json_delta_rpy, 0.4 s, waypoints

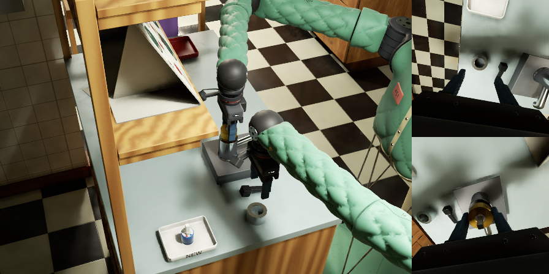R 697 -4 144, 0 0 -100, 12 -99 0, 50. L 650 222 143, 0 0 -100, 17 -99 0, 66. Base. Camera 933 1125 1185, -11 -72 -68, -99 14 1

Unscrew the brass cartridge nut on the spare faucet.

{"right": {"position": {"x": -0.8, "y": 0.0, "z": -0.6}, "rotation": {"roll": 0.0, "pitch": 0.1, "yaw": 17.3}, "grip": 0.59}, "left": {"position": {"x": 0.0, "y": -0.1, "z": 0.1}}}
